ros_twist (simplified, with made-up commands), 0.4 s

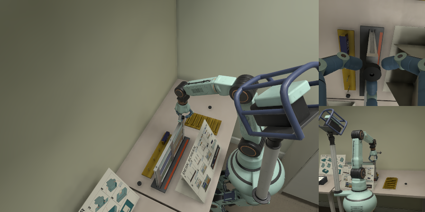R 375 -129 247, 0 0 -100, -81 59 0, 34, tips 0 -25 132, 21 12 133, -22 12 133. Base. Camera 213 721 1266, 24 -65 -72, -96 -27 -8

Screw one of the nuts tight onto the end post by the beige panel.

twist: {linear: {x: 0.000, y: 0.000, z: 0.000}, angular: {x: 0.00, y: 0.00, z: -0.67}}
gripper: {position: 0.023}
thumb: {thumb_x: 0.000, thumb_y: 0.005, thumb_z: -0.001}
index: {index_x: -0.010, index_y: -0.005, index_z: -0.005}
middle: {middle_x: 0.010, middle_y: -0.005, middle_z: -0.005}
cmd_vel: {linear: {x: 0.000, y: 0.000}, angular: {z: 0.000}}
